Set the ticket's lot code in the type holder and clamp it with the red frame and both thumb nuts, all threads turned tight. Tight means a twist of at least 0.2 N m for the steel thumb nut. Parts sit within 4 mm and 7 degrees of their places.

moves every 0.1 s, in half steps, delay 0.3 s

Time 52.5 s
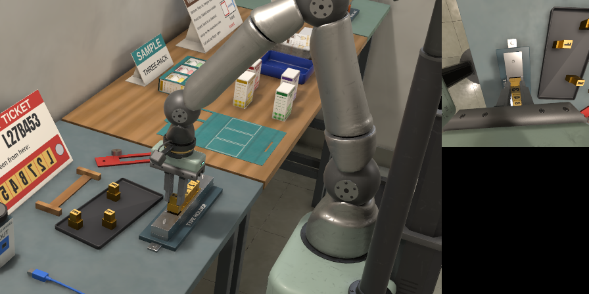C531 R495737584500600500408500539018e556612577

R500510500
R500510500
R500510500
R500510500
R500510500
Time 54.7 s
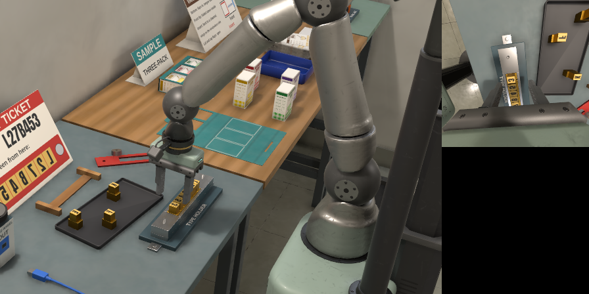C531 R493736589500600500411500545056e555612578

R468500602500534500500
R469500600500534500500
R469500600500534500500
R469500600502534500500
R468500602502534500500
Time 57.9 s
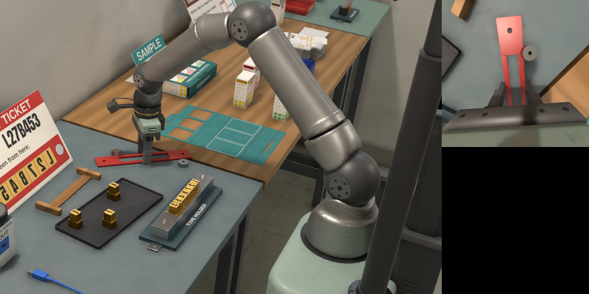C531 R472755655500600500467500594041e528640611

R500500500
hold
hold
hold
hold
R501498496500498500500
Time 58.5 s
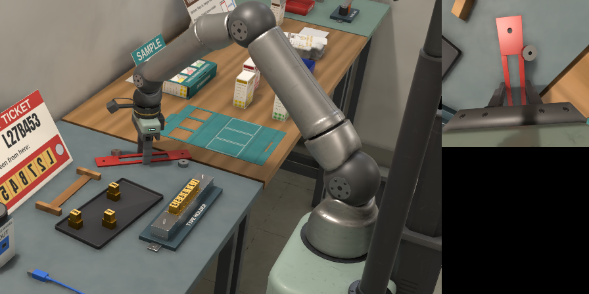C531 R472755655500600500467500594041e527640611

R501496494500494500500
R501496492500490500500
R504492491500490500500
R504476491500490500500
R504454489500490500500
R507424483500488500500
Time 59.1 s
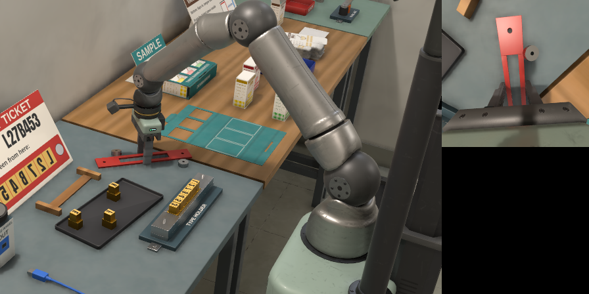C531 R473755654500600500463500593041e528639611

R511406474500484500500
R524424450500476500500
R537456422500468498500
R545478405500464498500
R547492401500464500500
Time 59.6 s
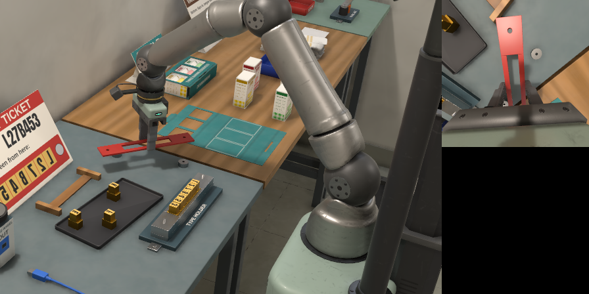C531 R474739650500600500452500588041e535630605

R549500401498466500500
R549500401498466500500
R548500399498464500500
R547500401500464500500
R544506409500468498500
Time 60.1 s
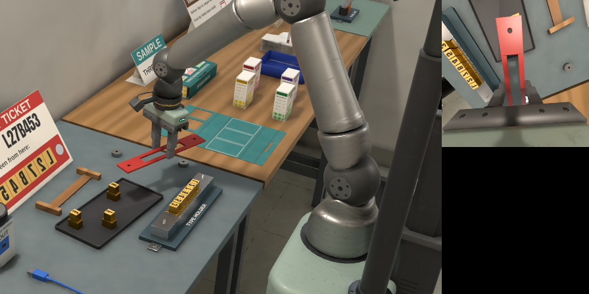C531 R486733625500600500427499568041e549617592

R538514420498472498500
R523522452498482500500
R510522481
R501516496
R500508498500500500500
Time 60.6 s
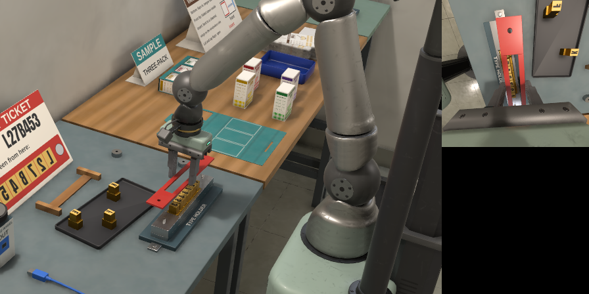C531 R499735600500600500409500542041e560611581

R502504500
hold
hold
hold
hold
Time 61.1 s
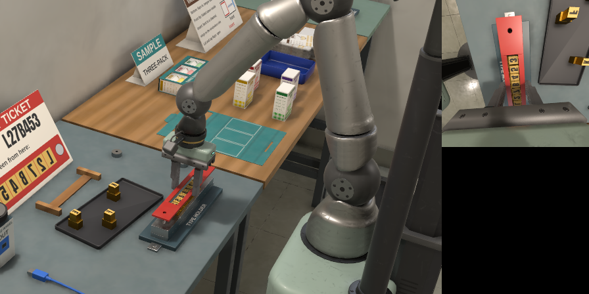C531 R500738597500600500408500539041e558612582

R498502500
R498506500
R500510500500498500500
R500510500
R500510500
R500510500
R500510500
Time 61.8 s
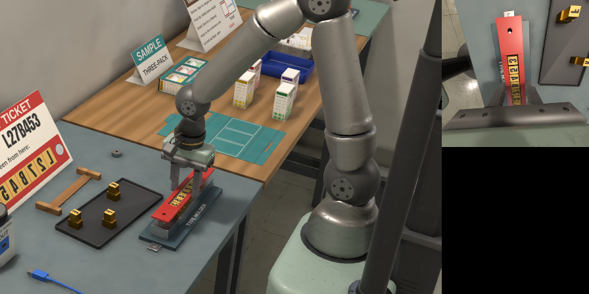C531 R500740597500600500408500539041e557612582

R500510500
R500510500
R500510500
R500508500
hold
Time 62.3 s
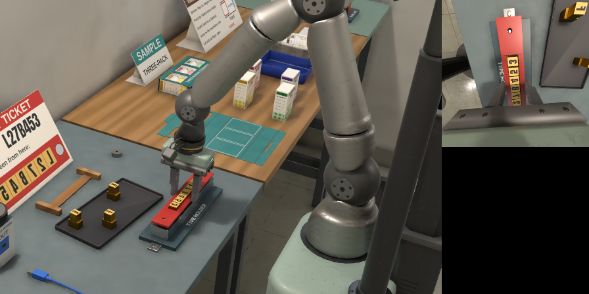C531 R500743597500600500408500538041e555613583

hold
R500502500500500500515
hold
R500500500
hold
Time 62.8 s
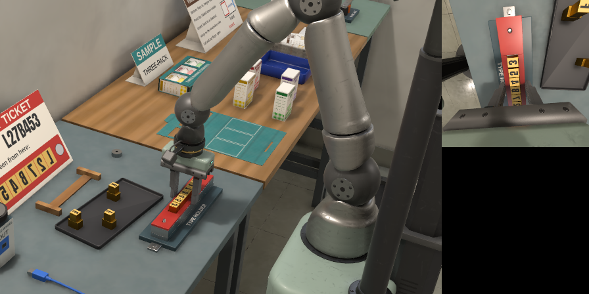C531 R500744597500600500408500538041e554614584

hold
hold
R500482500
R499462504500500500484
R501452529500498500500
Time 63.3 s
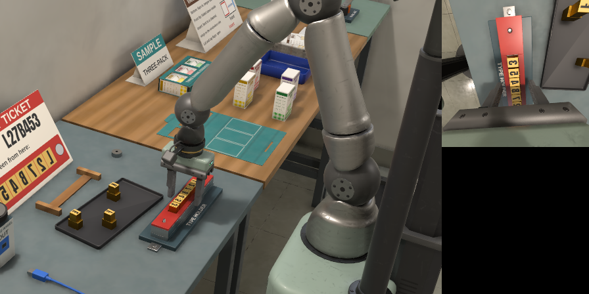C531 R500745597500600500408500538056e553614584

R500454555500496500500
R497470579500492500500
R497490593500490500500
R497500601500492500500
R497500601500492500500
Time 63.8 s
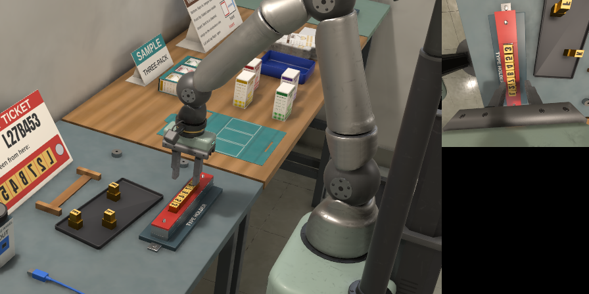C531 R500734605500600500407500536040e560612583

R497500599500490500500e478518541
R495504601502490500500e478520543
R496510597502492500500
R499520593500492500500
R497542569500494500500
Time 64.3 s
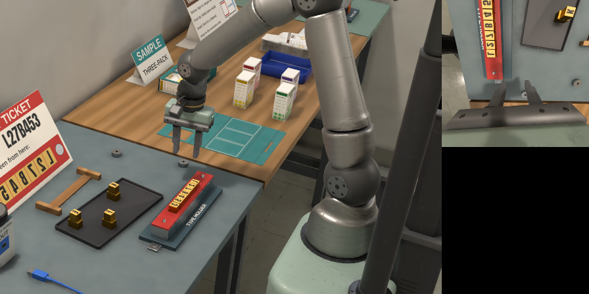C531 R499734633500600499404500527040e556615594

R499558538502496500500
R499550514
R499530504
R500516500
R500508498
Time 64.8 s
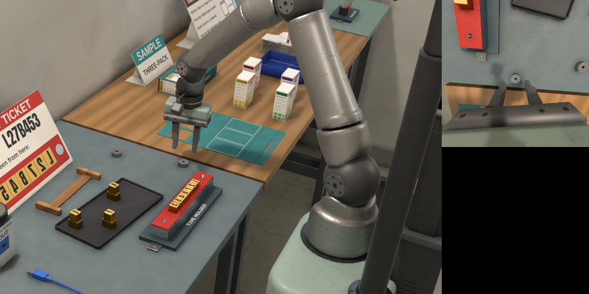C531 R498744651500600500402500522040e549623608

R500502498
hold
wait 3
R498510500
R498520500
R500526502
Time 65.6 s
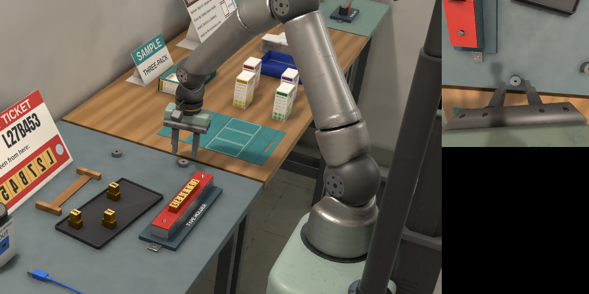C531 R498747651500600500402500522040e548625609

R500528500
R500524500
R500516500
R500508500
hold
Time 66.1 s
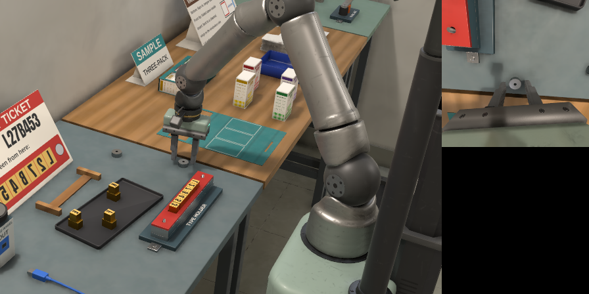C531 R498752651500600500402500522040e545627612

R500500500
R500500500500500500460
hold
hold
hold
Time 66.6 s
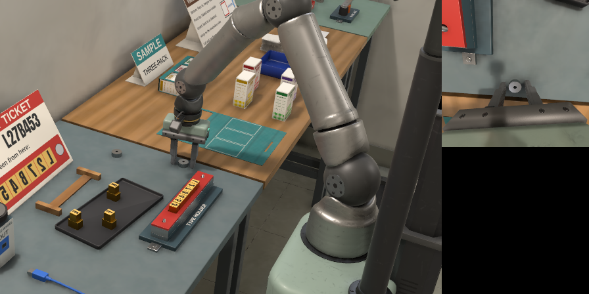C531 R498755651500600500402500522040e545628613

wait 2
R500480500
R500456500
R503428496500498500500
R507412487500492500500
R518428457500476500500
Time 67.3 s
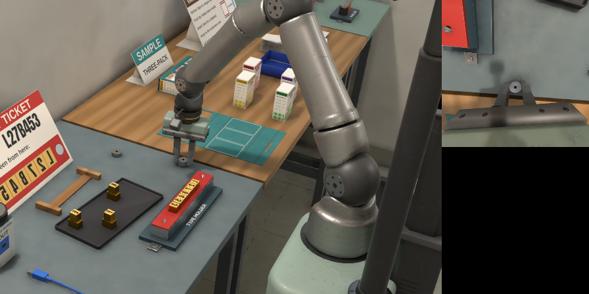C531 R498752651500600500402500522024e545628612

R531458424498458498500
R538482409498448498500
R538496405500446500500
R535508413500452500500
R530516426500460500500
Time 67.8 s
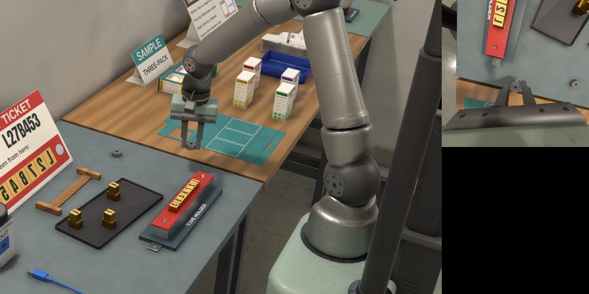C531 R503735639500600500400500499024e556617600

R518522457498474500500
R507524485
R500518498
R500508500
hold
